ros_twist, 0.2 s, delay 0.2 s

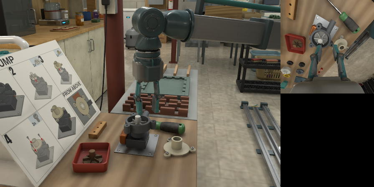R 799 385 119, 0 0 -100, -86 -50 0, 34. Base. Camera 678 1035 407, 20 -92 -35, -98 -21 0

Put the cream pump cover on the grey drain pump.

twist: {linear: {x: -0.117, y: 0.010, z: -0.104}, angular: {x: 0.00, y: 0.00, z: 0.00}}
gripper: {position: 0.048}
cmd_vel: {linear: {x: 0.000, y: 0.000}, angular: {z: 0.00}}
